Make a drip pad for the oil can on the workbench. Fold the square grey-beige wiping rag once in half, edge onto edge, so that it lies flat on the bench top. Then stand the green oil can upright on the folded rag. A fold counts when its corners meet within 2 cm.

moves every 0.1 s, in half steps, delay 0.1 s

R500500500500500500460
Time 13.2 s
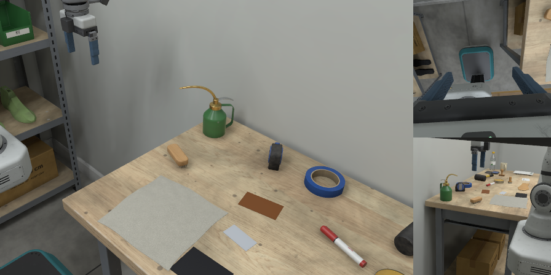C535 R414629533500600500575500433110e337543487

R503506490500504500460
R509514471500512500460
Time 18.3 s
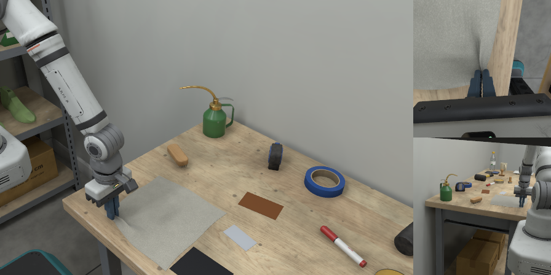C535 R448696439500600500440500420003e397564463

hold
R509490511
R517472522
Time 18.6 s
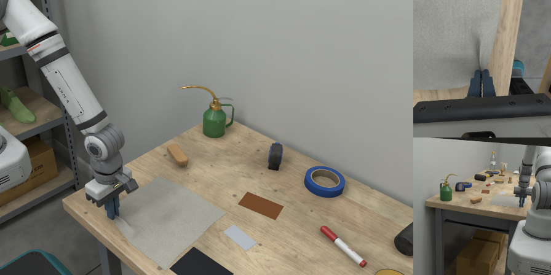C535 R448696439500600500440500420003e397564463

R526450533
R529438539
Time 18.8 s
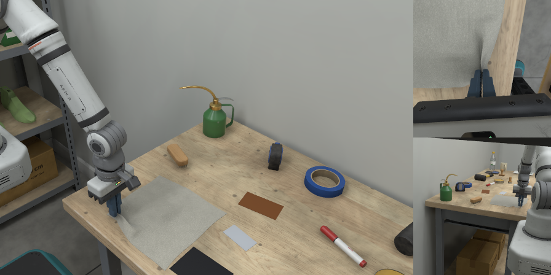C535 R450693442500600500440500420002e395562466

R533436541
R533442541
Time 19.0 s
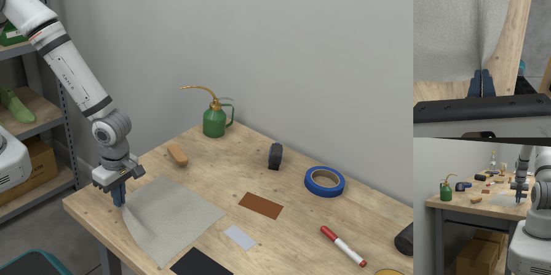C535 R453686446500600500440500420002e393560469

R533448541
R533458543
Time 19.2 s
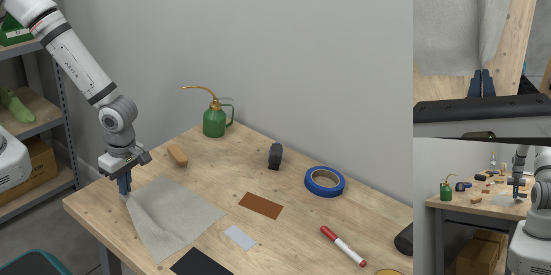C535 R457681450500600500440500420002e392558472

R535490546
R538524550
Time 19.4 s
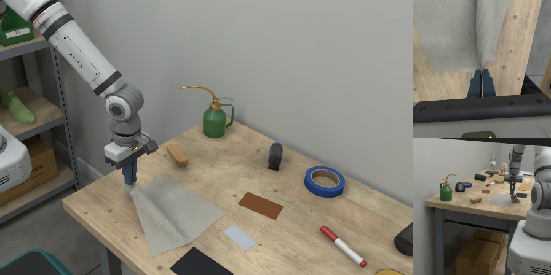C535 R459677454500600500440500420002e392558473

R538548548
R535552544
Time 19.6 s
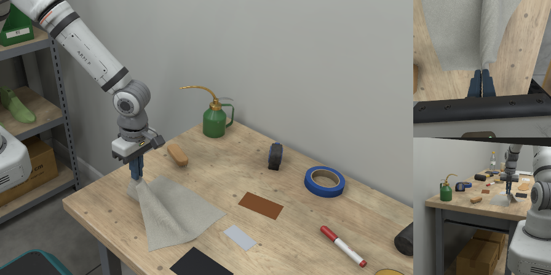C535 R464680460500600500440500420002e397561476

R529550541500500500500
R528546537
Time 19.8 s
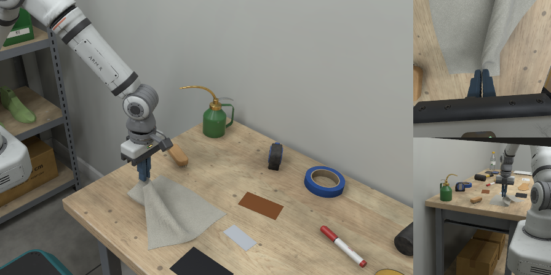C535 R467686464500600500440500420002e402564477

R524540532
R519530526
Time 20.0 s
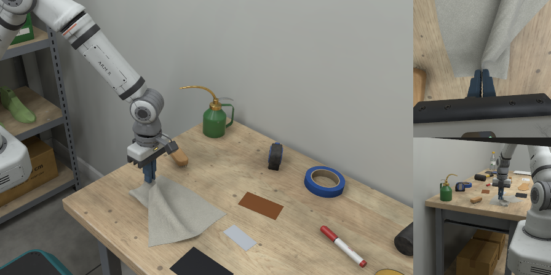C535 R469689467500600500440500420002e404566478

R512516515
hold
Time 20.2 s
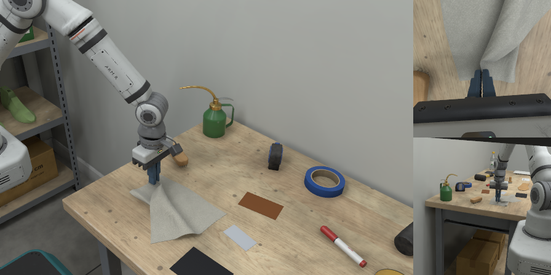C535 R472693470500600500440500420002e407569479

hold
hold
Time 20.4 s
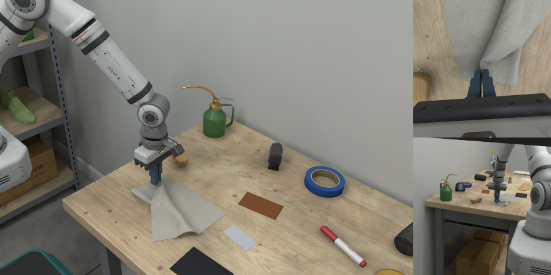C535 R472693471500600500440500420002e407569479

R498500500
R494500503
R492500505500500500513
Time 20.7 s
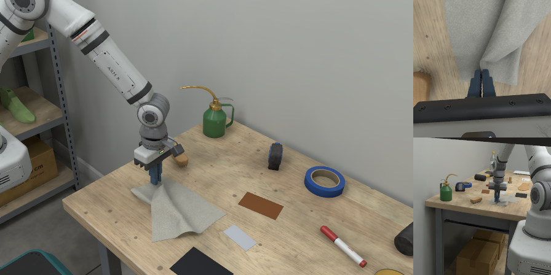C535 R472693471500600500440500420002e407568479

R494498505
hold
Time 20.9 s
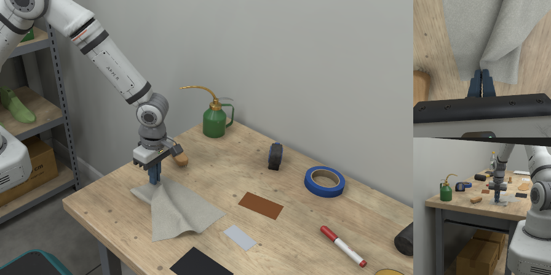C535 R471694471500600500440500420002e407568480

R500498500
R500498500
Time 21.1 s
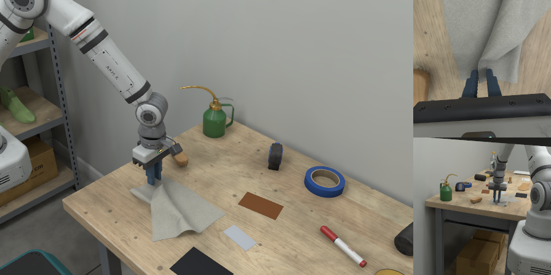C535 R471693471500600500440500420015e407568480

R500494500
R500488500500500500514
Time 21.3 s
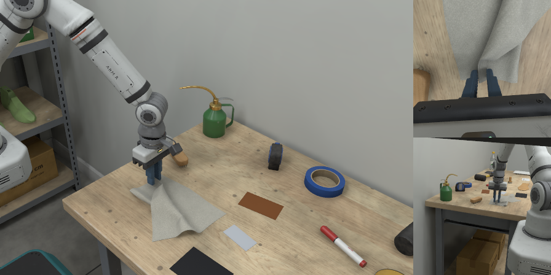C535 R471693471500600500440500420015e406568480

R500474500
R500458496500502500500
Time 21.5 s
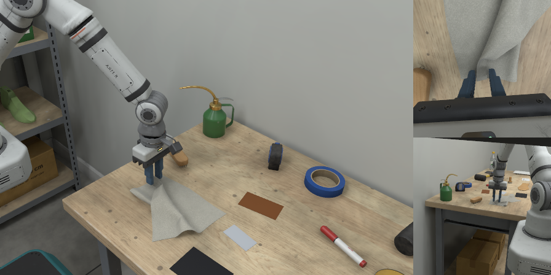C535 R471691471500600500440500420029e405567480

R502448480500510500500
R505450457500520500500
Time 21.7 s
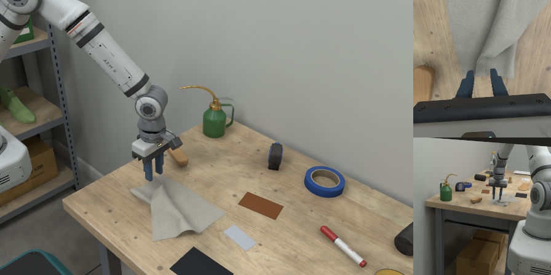C535 R471685470500600500438500422029e403565480

R509468437500530500500
R512486426500534500500
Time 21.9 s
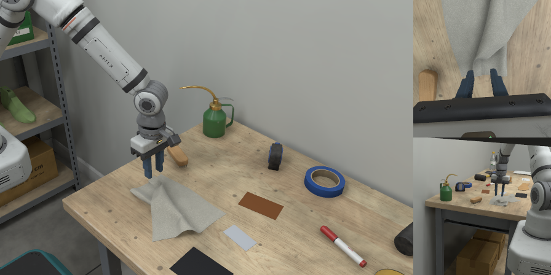C535 R472682464500600500431500428029e401564477

R512496424500536500500
R512498424500536500500
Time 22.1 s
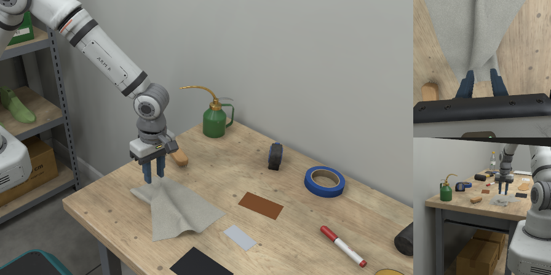C535 R473681456500600500422500437029e402565473

R510498424500536500500
R510498424500538500500
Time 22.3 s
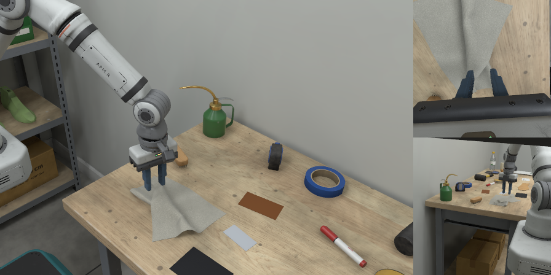C535 R474681451500600500416500445029e402566472

R512498424498538500500
R512498424498536500500
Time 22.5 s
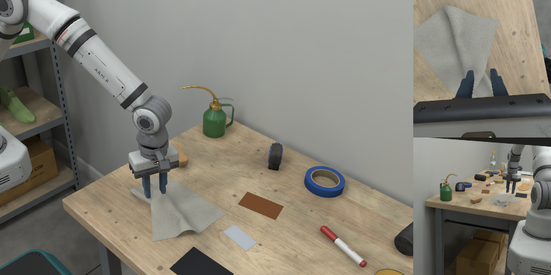C535 R475681443500600501410500457029e403567468

R511498422498536500500
R510500424500536500500
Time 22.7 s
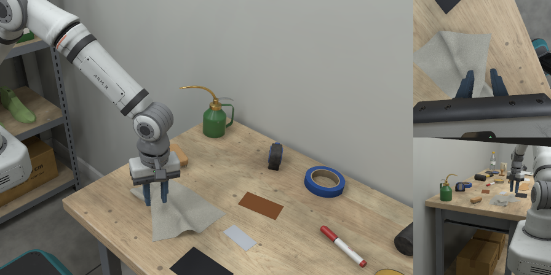C535 R477680433500600500404500472029e405571462

R510510428500534500500
R507524439500528500500
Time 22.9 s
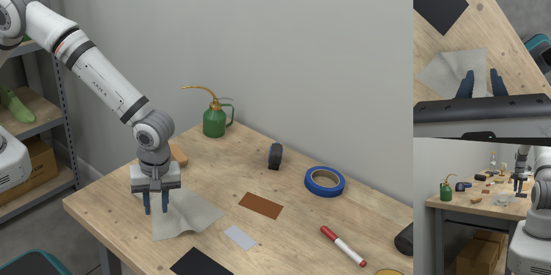C535 R477681426500600500401500484029e406573458

R506534463500516500500
R502536486
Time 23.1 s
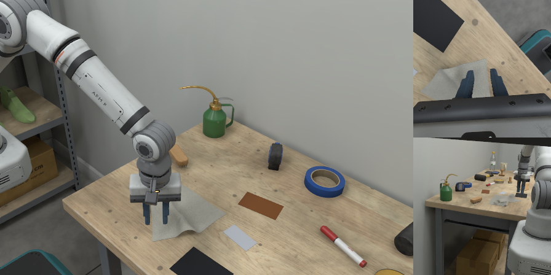C535 R478685421500600501400500491029e408576455

R500524500498502498500
hold
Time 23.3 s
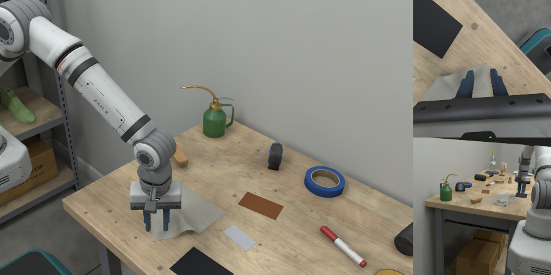C535 R478688421500600500400500492029e409578455

R500500500
hold
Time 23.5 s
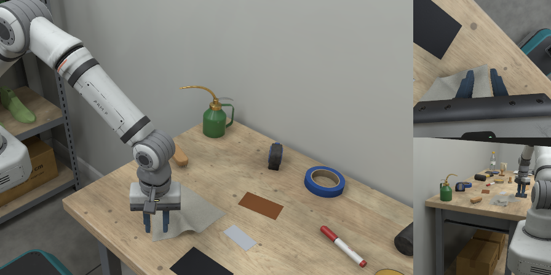C535 R478688421500600500400500492029e409577455

hold
R509522511500496500500
R516542520500494500500
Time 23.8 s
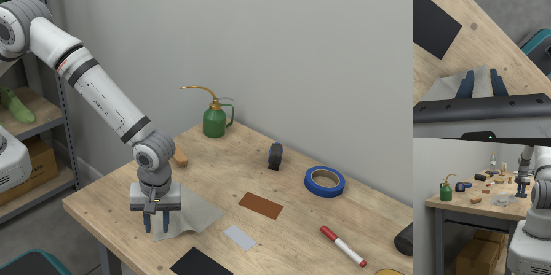C535 R479689421500600500400500491029e409578455

R514548519
R507534507500498500500
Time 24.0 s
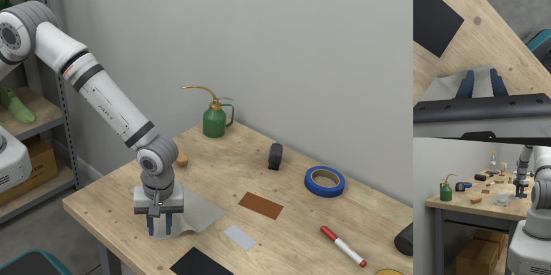C535 R480693423500600500401500489029e411580455

R498520500
R500512498
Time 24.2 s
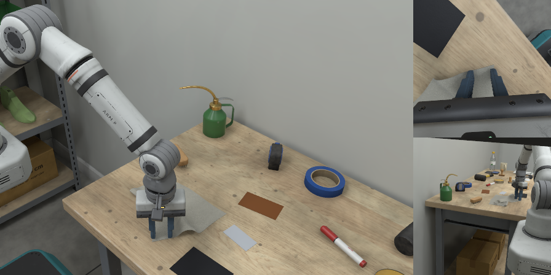C535 R480696424500600500401500489029e413582455

hold
R500506500
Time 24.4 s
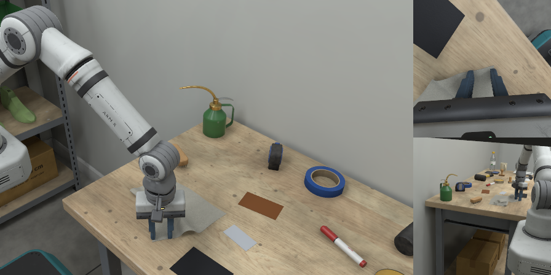C535 R481696424500600500401500489029e413582455

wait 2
R502506500500500502492
R506506499500500502490
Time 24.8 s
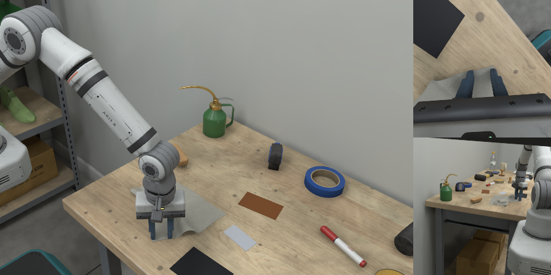C535 R481696424500600500401500489029e413582455

R508506501500500500490
R506506501500500500490
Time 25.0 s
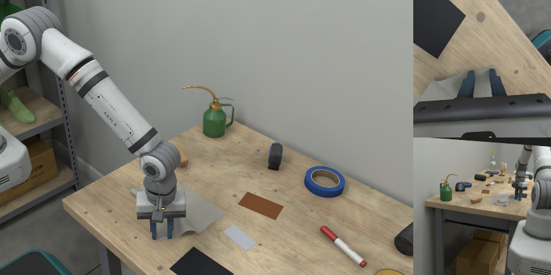C535 R482696424500600500401500489019e413583455

R506506501
R506506501500500502494
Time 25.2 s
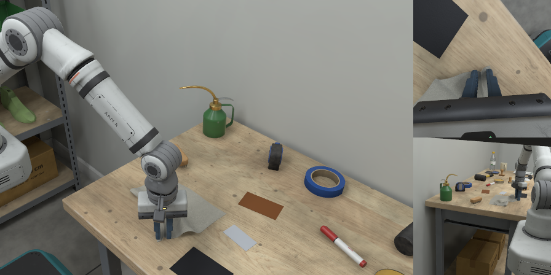C535 R482696424500600500401500489012e414583455

R508506501500500500494
R508506501
